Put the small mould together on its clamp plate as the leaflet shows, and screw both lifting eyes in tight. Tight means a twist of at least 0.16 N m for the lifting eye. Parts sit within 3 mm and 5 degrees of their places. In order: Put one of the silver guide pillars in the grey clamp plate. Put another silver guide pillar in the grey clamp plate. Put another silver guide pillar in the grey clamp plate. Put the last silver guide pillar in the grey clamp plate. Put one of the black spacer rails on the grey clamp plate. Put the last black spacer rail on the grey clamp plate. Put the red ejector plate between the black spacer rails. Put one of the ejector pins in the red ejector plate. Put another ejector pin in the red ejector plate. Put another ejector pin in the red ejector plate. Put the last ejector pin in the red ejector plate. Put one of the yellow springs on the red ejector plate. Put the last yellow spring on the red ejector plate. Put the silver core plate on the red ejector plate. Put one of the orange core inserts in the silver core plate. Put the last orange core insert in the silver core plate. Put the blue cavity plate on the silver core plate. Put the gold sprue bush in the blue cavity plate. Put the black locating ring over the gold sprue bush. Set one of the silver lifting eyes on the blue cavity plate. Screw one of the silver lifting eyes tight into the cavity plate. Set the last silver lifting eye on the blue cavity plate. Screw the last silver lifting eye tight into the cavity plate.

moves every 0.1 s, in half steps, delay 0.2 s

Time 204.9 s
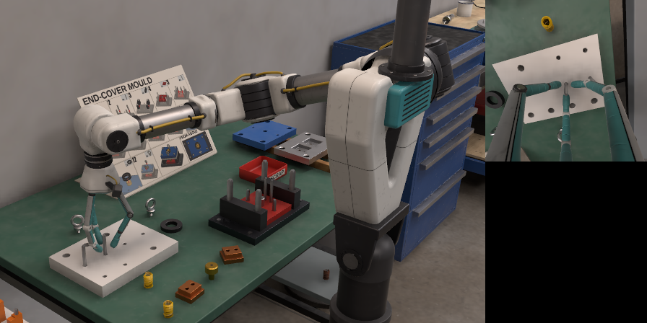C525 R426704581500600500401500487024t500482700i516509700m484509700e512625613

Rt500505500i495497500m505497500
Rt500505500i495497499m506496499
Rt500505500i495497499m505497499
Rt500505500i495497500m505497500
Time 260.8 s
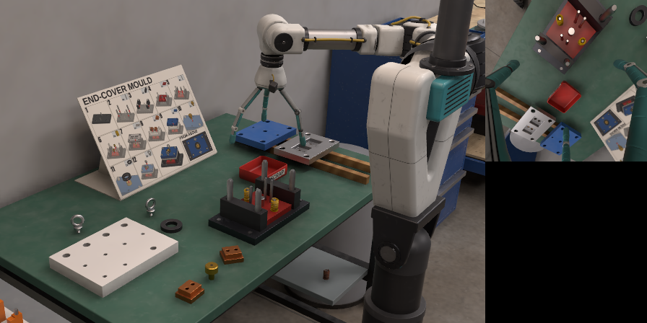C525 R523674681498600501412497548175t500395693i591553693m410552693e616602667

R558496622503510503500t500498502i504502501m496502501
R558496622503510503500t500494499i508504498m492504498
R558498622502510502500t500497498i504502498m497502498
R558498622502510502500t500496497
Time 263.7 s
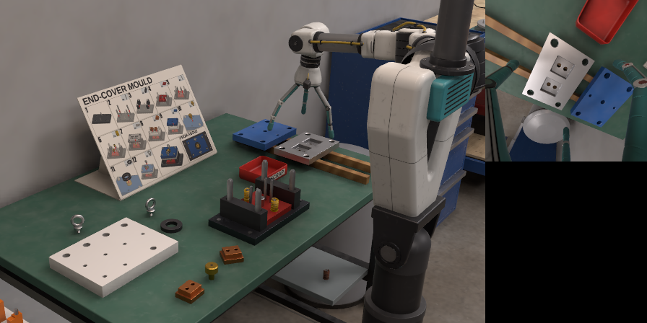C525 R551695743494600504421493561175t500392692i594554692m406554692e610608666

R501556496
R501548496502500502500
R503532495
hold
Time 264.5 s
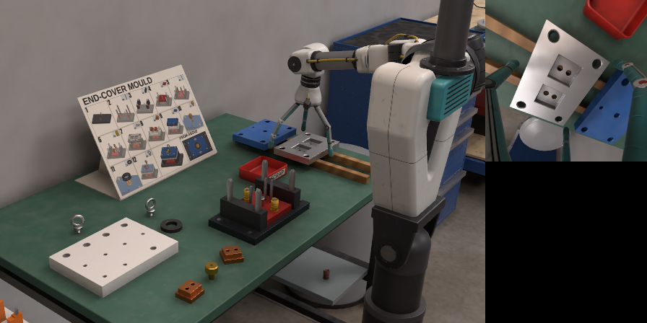C525 R551708743494600505421492561175t500392692i594554692m406554692e607613665

Rt500510507i490494507m508495507
Rt500511507i489494506m509494507
Rt500511504i489494504m511494505
Rt500513501i490495501m512493502
Rt500503500i490493500m502499500
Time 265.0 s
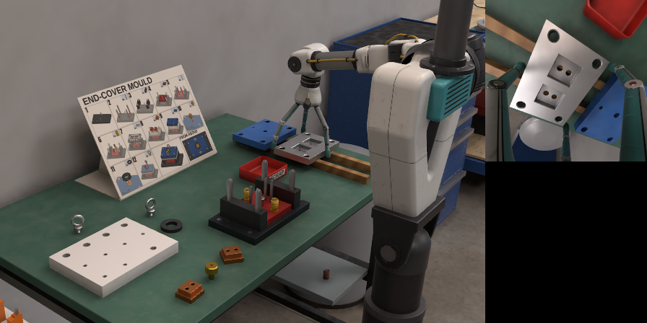C525 R551708743494600505421492561175t500404699i582548699m416549699e607613665

Rt500498501i489492501m496501500
Rt500501502i493493502m499498501
Rt500522504i481486505m524485505
Rt500539505i461474505m546473506
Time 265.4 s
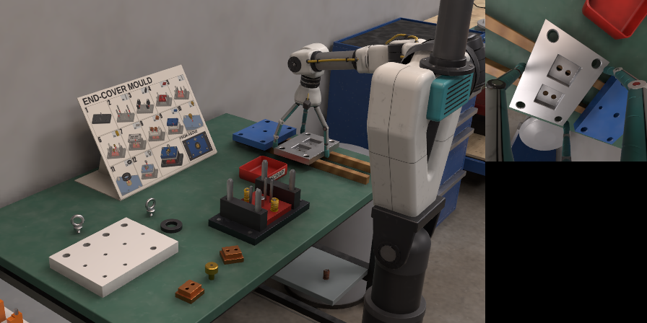C525 R551708743494600505421492561174t500404699i574546698m417548699e607613665

Rt500552504i445463500m555465502
Rt500552504i458461499m537463501
Rt500549505i477459499m518461500
R501494496i472464498m530465499
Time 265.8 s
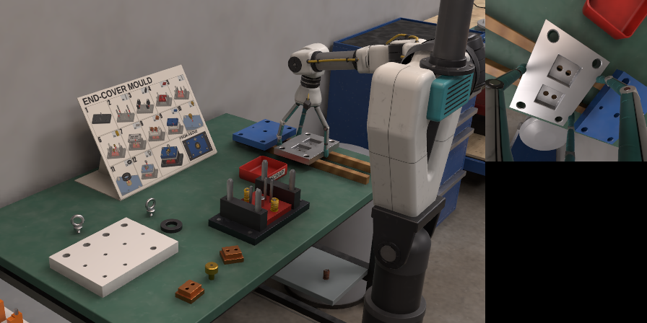C525 R551709743493600505421492561135t500408698i545545702m452545703e607613665

hold
hold
R501490496
R501484496
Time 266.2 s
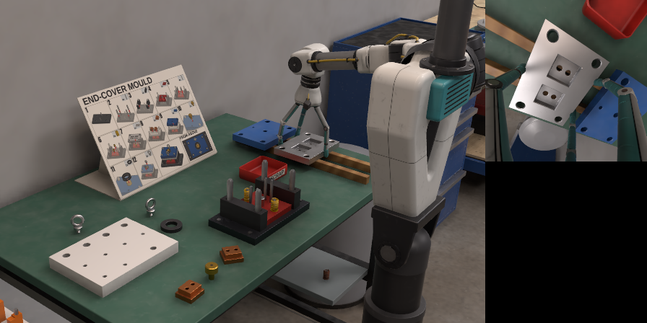C525 R551709743493600505421491561131t500408698i542545703m457545704e608613665

R501480496
R501474496
R501468494
R501462494
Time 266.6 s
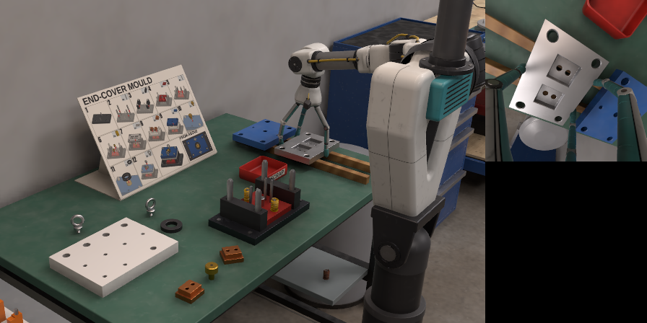C525 R551708744493600505421492561129t500407698i540545703m459544704e608613665

R500452492
R500432492500500498500
R501412494e499468506
R501394494e502460508
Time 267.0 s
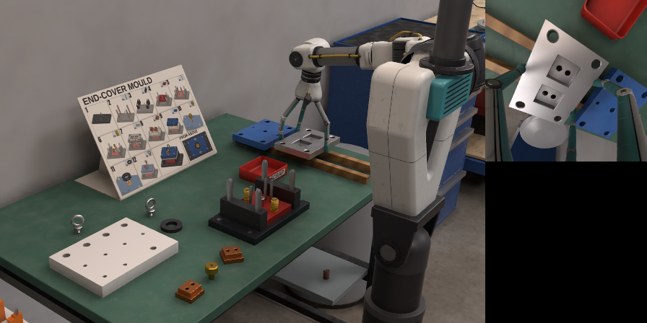C525 R551702743493600505421492561129t500407698i540545703m459544704e611611665

R499384486e508460506
R494384473e512462508
R484404446e527470502
R473432418e536482498
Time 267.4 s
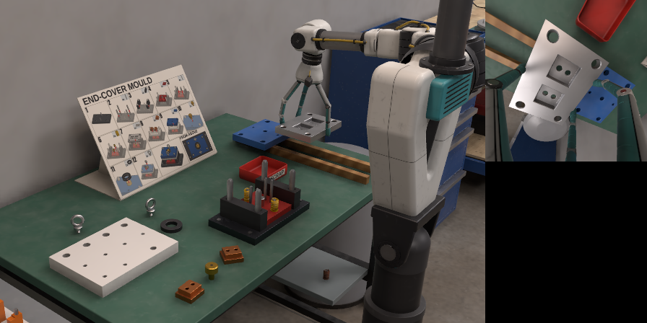C525 R551686742493600505421492561129t500407698i540545703m459544704e615604666

R466460395i478463498m522466498e536492498
R462478386e532494497
R461486382
R459490382
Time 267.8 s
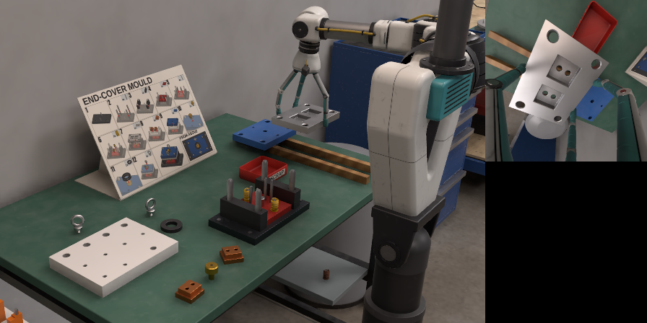C525 R546679731494600506421491561129t500407698i540545703m459544704e621601666

R459490382
R459490382
R460490384
R462490384
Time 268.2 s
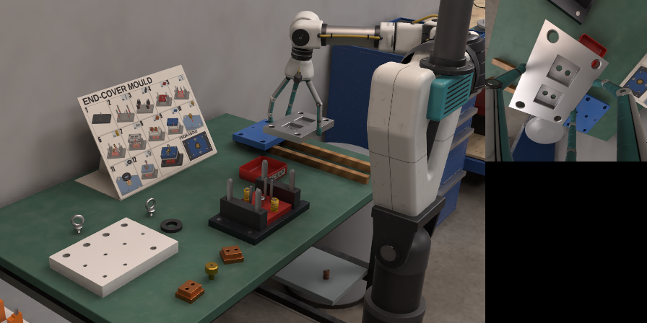C525 R540679712494600506421491561129t500407698i540545703m460544704e626601665

R461490382e492500502
R461490382
R460490384i479462498
R460492384
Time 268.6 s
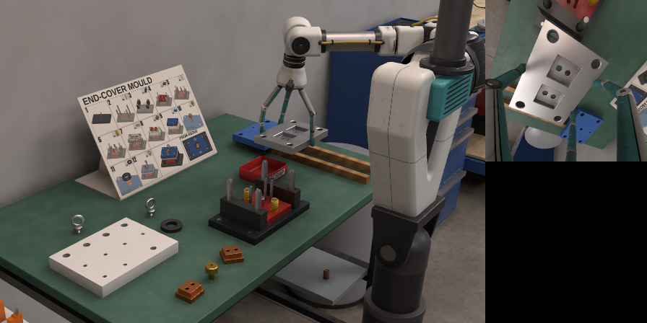C525 R533679693494600506421492561129t500407698i539545703m460544704e627602665

R460492384
R460490384
R463490389
R467490399i479462497m520465498
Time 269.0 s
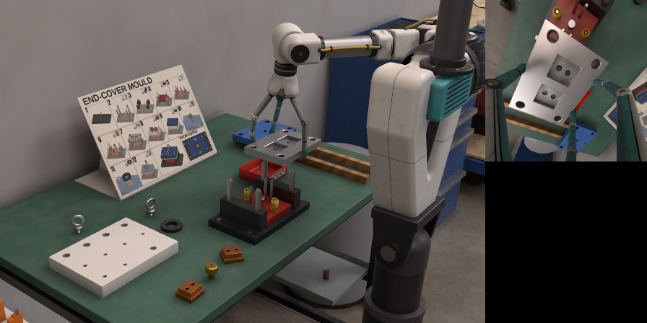C525 R525679672494600505421492561128t500407698i540544703m460544704e622604666

R472494412e464508502
R478496429e474506502
R485496452e480504500
Re490500500
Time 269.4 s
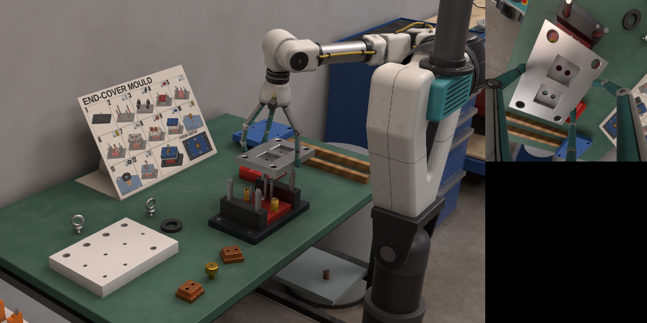C525 R520679657494600505421492561128t500407698i540544703m460544705e615606666

hold
R501490496498498498500i480461497
R501490496
hold
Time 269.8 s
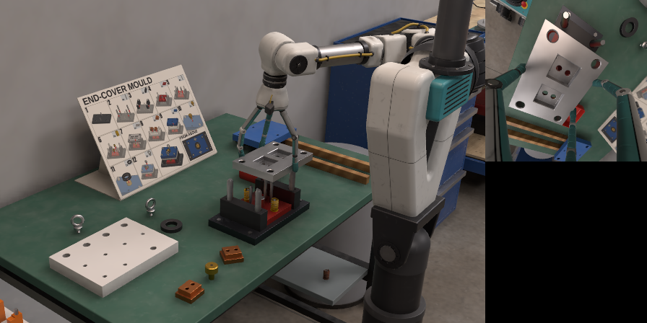C525 R519679654494600505421492561128t500407698i540544703m460544705e614607666

hold
R490490484
R481490471
R470490460500500500500
R470492456
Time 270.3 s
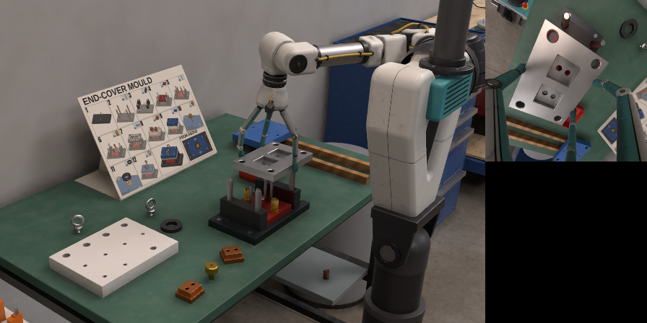C525 R519679654494600504421492560128t500407698i540544703m460544705e612607666

R472496459i481460497m520465498
R478498464500500500500
R484498475
R493494485
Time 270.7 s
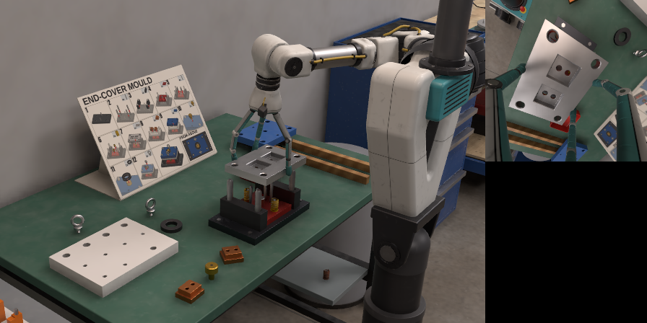C525 R514680647493600505421492560128t500407698i540544703m460544705e607609666

R498492492500498500500
Rt500551506m519464498
hold
hold
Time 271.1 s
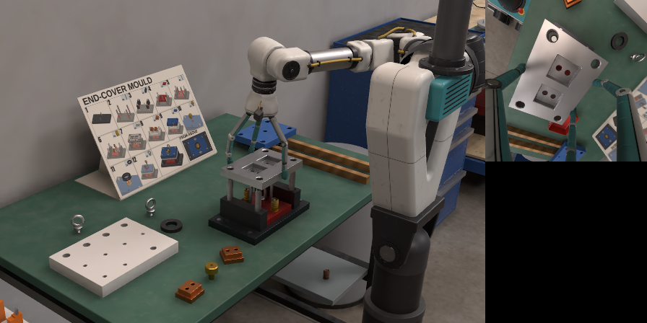C525 R512680645493600505420491560128t500407698i540544703m460544705e606609666

R502494498
R502498498
R502502498
R501504496
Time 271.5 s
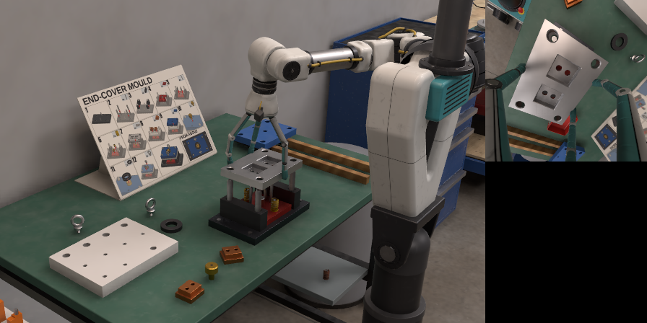C525 R512681645492600505420491559128t500407698i540544703m460543705e606610666

R501504496
R501504496
R501504496
R501504496i482459497m518464498
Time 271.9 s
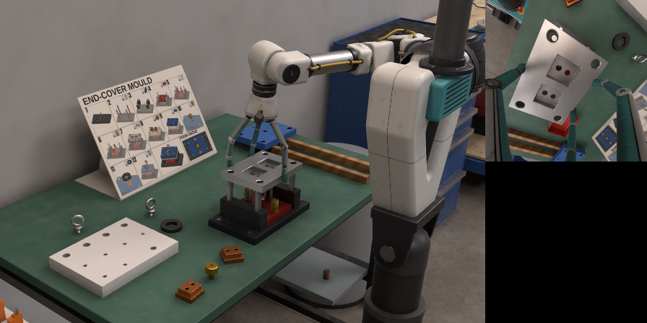C525 R512683645493600505420491559128t500407698i540544703m460543705e606610665

R501504496
R501504496
R501502496
hold
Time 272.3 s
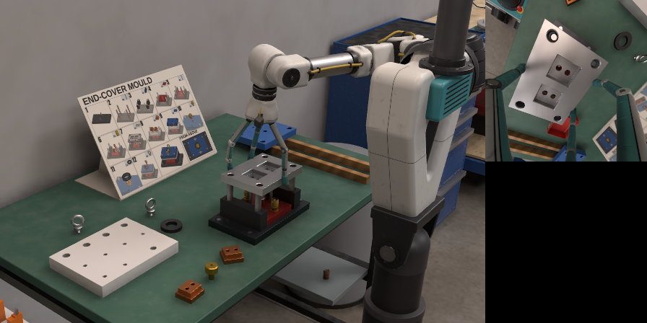C525 R512685645492600505420491560128t500407697i540544703m460543705e606611665

R501494496
hold
hold
R501504496
R501518496e504504499
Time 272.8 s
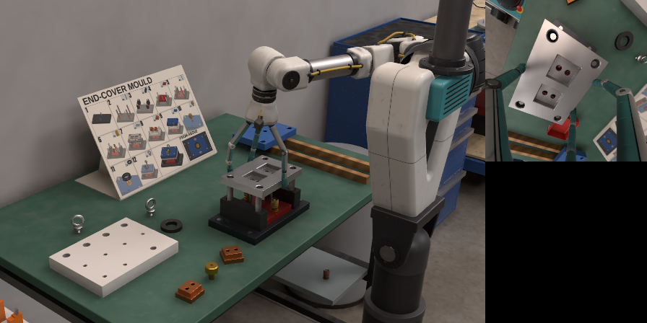C525 R512686645492600505420491560128t500407697i540544703m460543705e606612665

R501530496t500552506m517464498e502510498
R501532496e502510498
R501532496e503512497
R501528496e503512497
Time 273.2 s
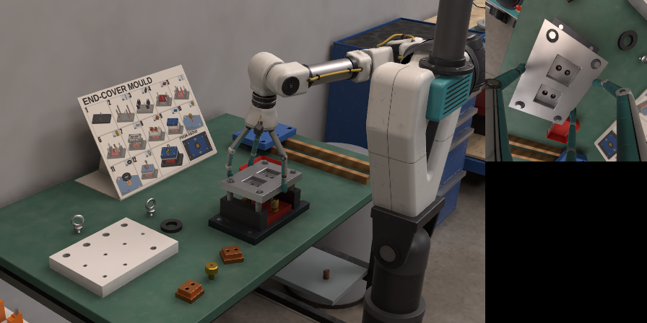C525 R512691645493600505420491560128t500407697i540544703m460543705e606614665

R501518496e506508499
Re502504500
hold
hold
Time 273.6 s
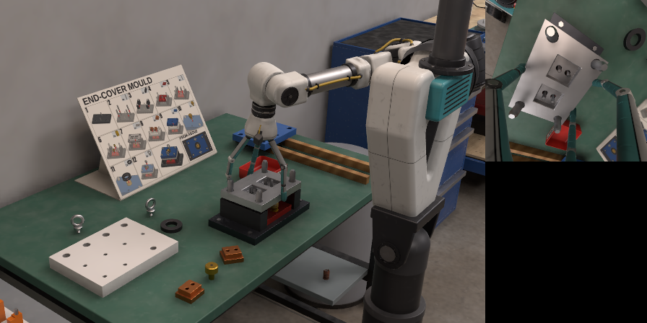C525 R512696645492600505420491560128t500407697i540544703m460543705e606616664

hold
R501492496
R501496496i483459497m516464498
R501498496
R501498496
hold
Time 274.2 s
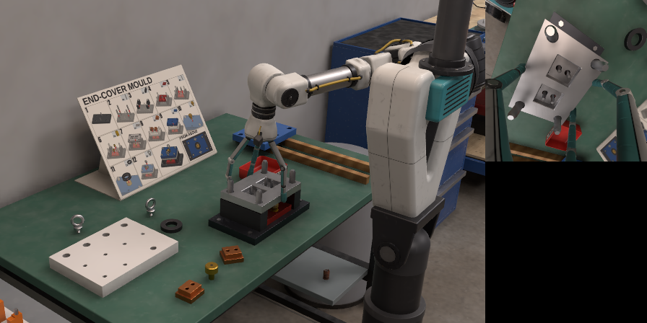C525 R512697645492600505420491560128t500407697i540544703m460543705e606616664

hold
R501502496500500500500t500526506i489481500m511486500
Rt500499500i500499500m500500501
Ri501500500m499500500
Rt500499500i502500500m498500500
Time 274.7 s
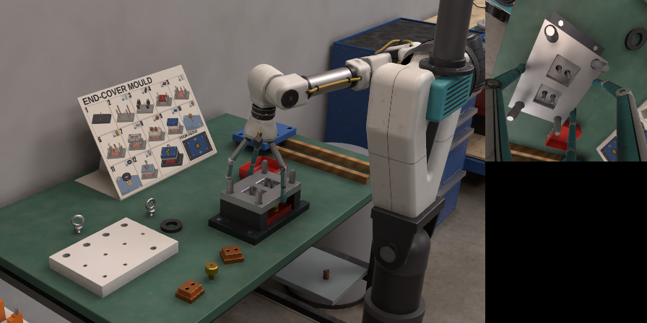C525 R512697645492600506420490560129t500406697i540544703m460544704e606616664

R502500498t500499501i502500501m498500501
Rt500499501i503500501m497500501
R502498498t500495500i522505500m479505500
Rt500492497i539513495m463512494
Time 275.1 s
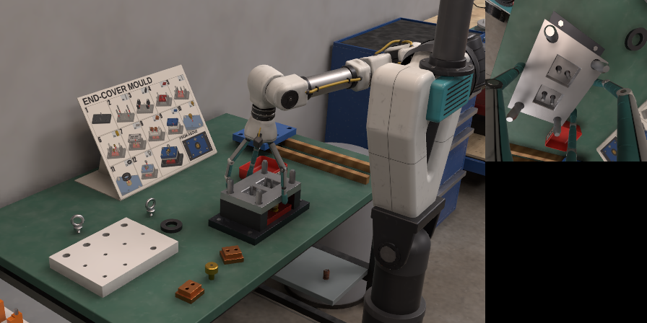C525 R512697645492600505420491560136t500402698i542547704m457546705e606616664

Rt500489493i544507490m458507489
Rt500491494i527502491m473502490
Rt500497498i511498495
Rt500502502i503499498m496500498
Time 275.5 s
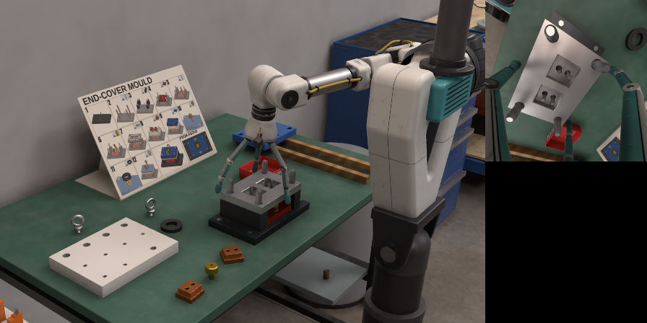C525 R512697645492600505420491560175t500390691i589554696m413554696e606616664

Rt500504503
Rm499500499
hold
hold
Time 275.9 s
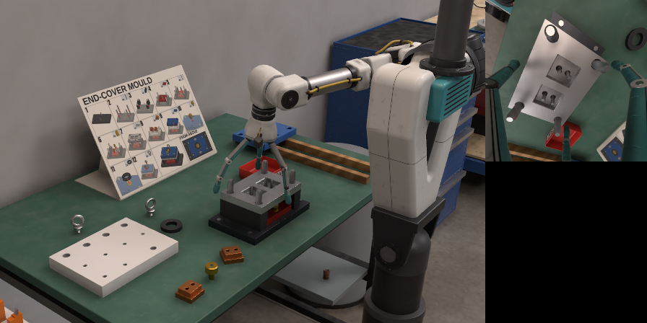C525 R512697645492600505420491560175t500393694i592554694m409554694e606616664

Rm499500500
hold
R500498498
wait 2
R502480498
R502460498
R502432498
R500414498e504460509
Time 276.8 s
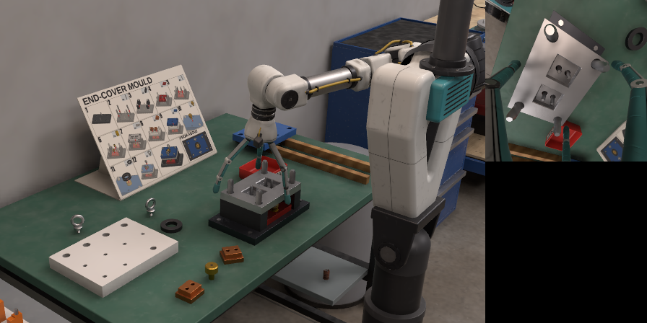C525 R512696645492600505420491560175t500394694i592554694m408554694e606616664

R499412496
R499422496
R501448496
hold
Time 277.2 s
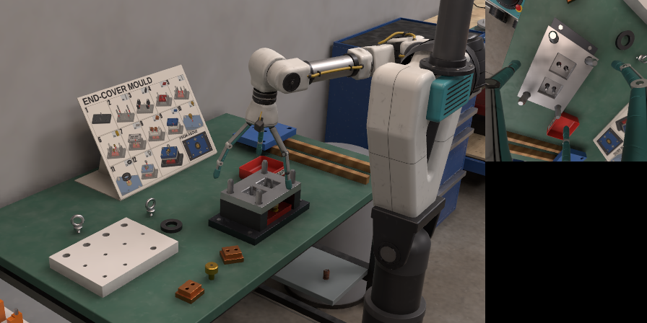C525 R512683646492600506420490560175t500394694i592554694m408554694e606610666

hold
hold
hold
hold
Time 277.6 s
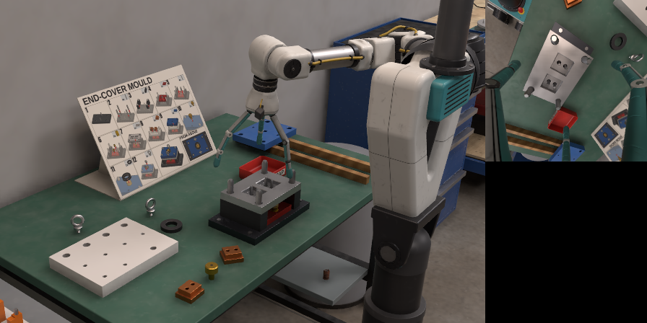C525 R512679645492600505420491560175t500394694i592554694m408554694e606608666

Rt500502501i499499501m501499501
Rt500505503i496497503m504497503
Rt500508504i494496504m507496504
Rt500507504i493496504m507496504
Rt500505503m505497503
Rt500502501
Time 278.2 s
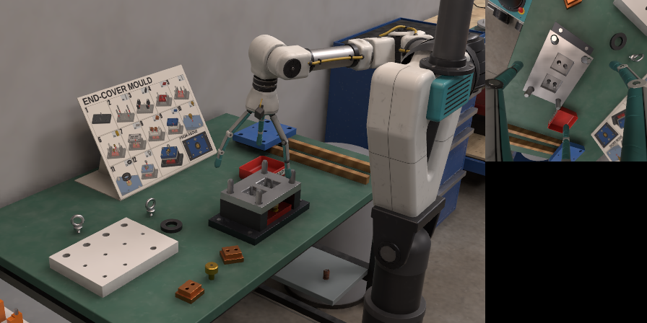C525 R512679645492600505420491560175t500400698i587550697m413550697e606608666

hold
hold
R496480480500480500500t500503500i496498500m503498500
R491464459500462498500t500509500i492495500m508495500
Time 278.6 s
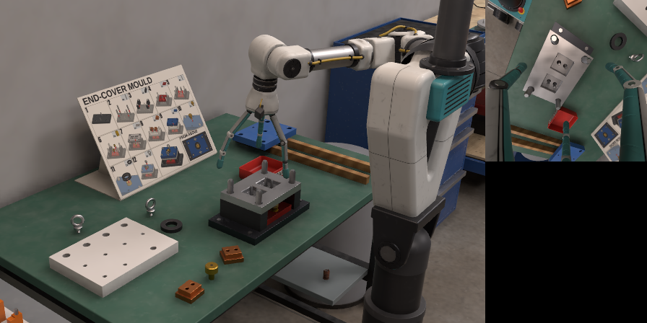C525 R512679645492600505420491560175t500404699i584548699m417548699e606608666

R480462422502446498500t500512500i489493500m511494500
R473476391502440498500t500512500i489494500m510494500
R467488370502438498500t500512500i489494500m510494500e424502492
R465494362500438498500t500512500i489494500m510494500
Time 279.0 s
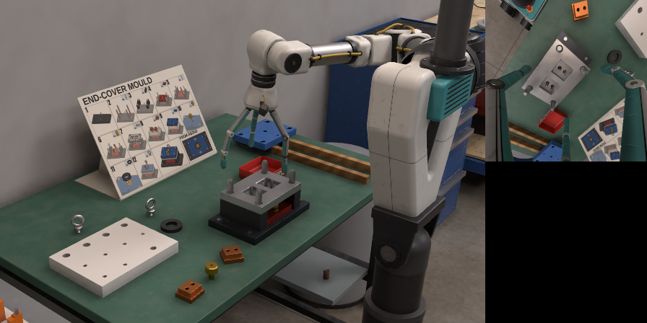C525 R510674635492600504408491537152t500417700i571541699m429541700e600607666

R464496358499440496500t500512500i489494500m510494500
R466498358499440496500t500512500i489493500m510494500
R464502358499440496500t500512500i489493500m510494500
R465512364500440498500t500512500i489493500m511494500
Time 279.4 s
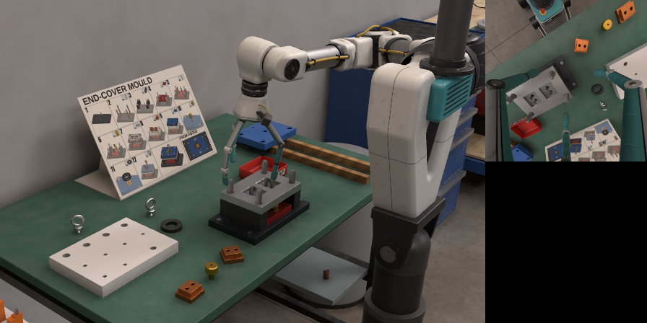C525 R505674616493600502401493508124t500431700i558534699m440534699e589608664

R473546389500448498500t500512500i489494500m511494500
R482582420500460498500t500512500i489494500m511494500
R492614455498474498500t500512500i489494500m510494500e486558476
R497626478t500512500i490494500m510494500e506562482
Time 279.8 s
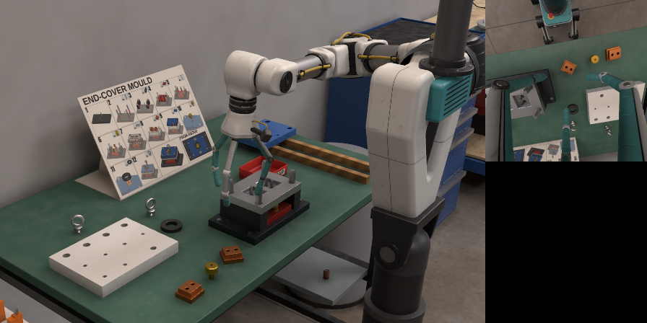C525 R499678595494600500403494475091t500448700i544525699m454527699e571611658

R500618492t500505500i496498500m509494500e517560486
R501600496t500505500i496498500m504497500e516550488
R502564498500500502500t500502500i498499500
R502532498t500512498i486492498m512493498
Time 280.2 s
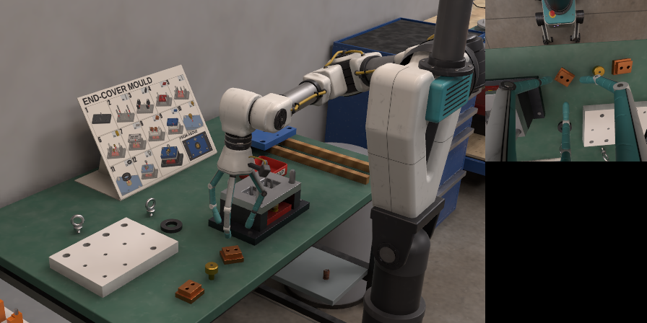C525 R498698591495600498406495467066t500460700i534520699m466519699e569621654

Rt500502500i499499500m502499500
hold
hold
hold
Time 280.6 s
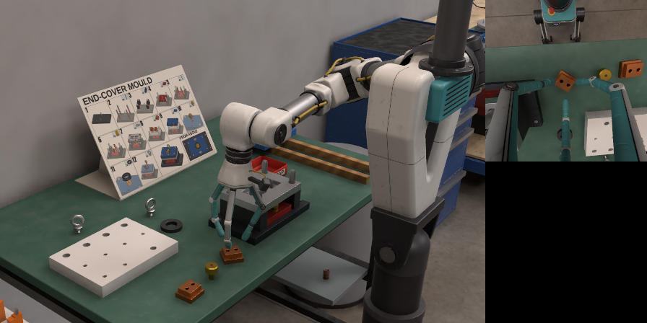C525 R499704591495600498406494467056t500465699i529517699m470517699e570625653

R504516499500506500500
R506534501500510500500
R506548501500510500500
R504546499
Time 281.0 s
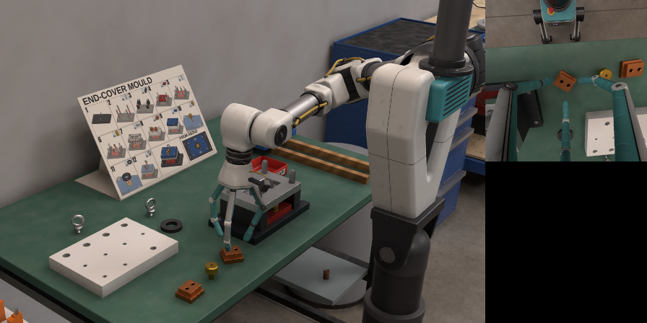C525 R499706591495600498405495470059t500464700i531518699m469518699e571627652

R502532498
R501516496
hold
Rt500503500i498499500m503499500
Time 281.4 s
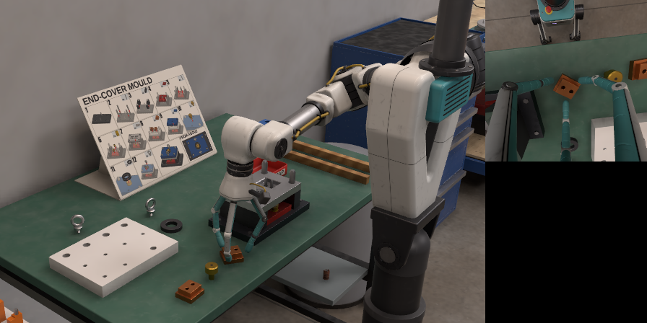C525 R499713591495600498404494472059t500464700i531518699m469518699e572630651

Rt500509500i493496500m507496500
Rt500512500i490494500m510494500
Rt500510500i490494500m510495500
Rt500504499i495497499m506497499
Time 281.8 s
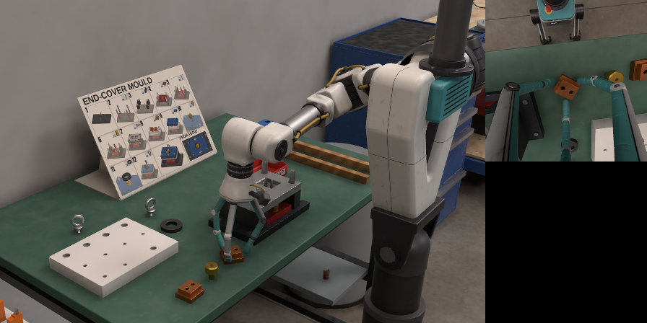C525 R499713591495600498404494472043t500473700i525514699m475514699e572630651

Rt500509497i488494496m513493496
Rt500513495i482490493m519490493
Rm520490493
R500498498t500511497i481491494
R500498498
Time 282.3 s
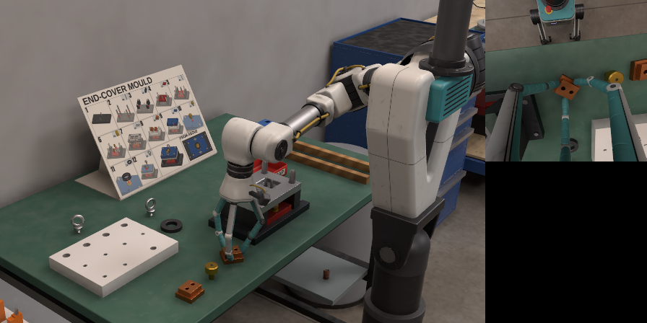C525 R499713591495600498404494472035t500480697i524510699m476511699e572630651

hold
hold
R500486498
R500472498
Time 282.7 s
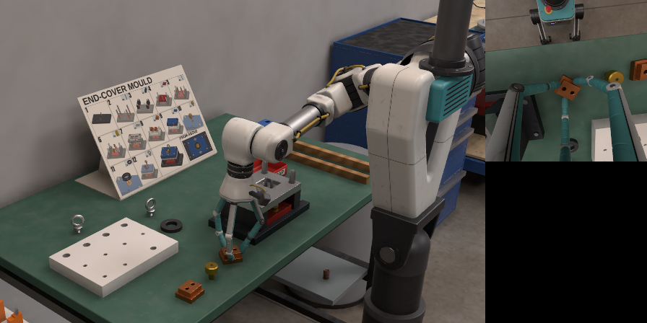C525 R499713591494600498404494472034t500481697i524510699m476511699e572630651

R500448498
R502426498t500508497i481493494m518492494
R499394496
R500372498502502500500e488434521
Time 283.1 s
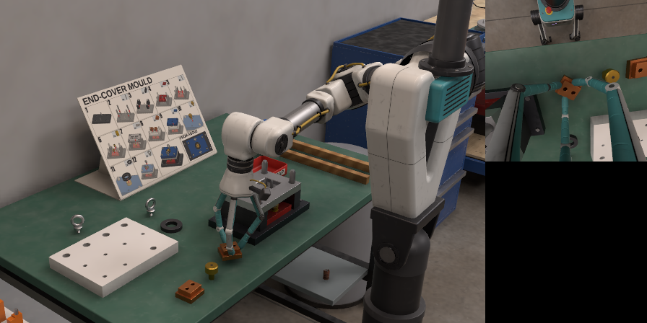C525 R499707591494600498404494472028t500483697i521508698m479509698e572628652

R502362502502506500500t500507498e489424523
R507366513500512500500
R519394539500524500500
R531426567500534500500
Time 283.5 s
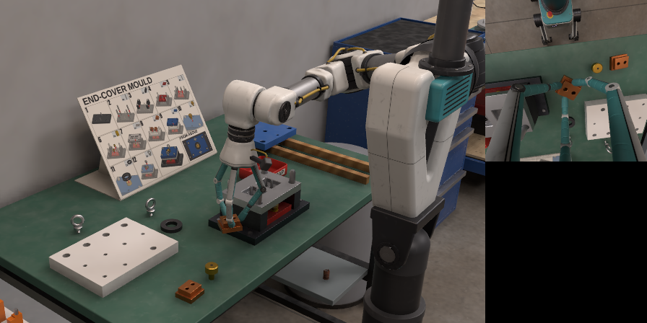C525 R500686592494600499403494475028t500484696i521508698m479509698e570617656

R540460587500542498500
R545480599500546498500i482492494m518493494
R546492602500548498500
R546496604500548500500
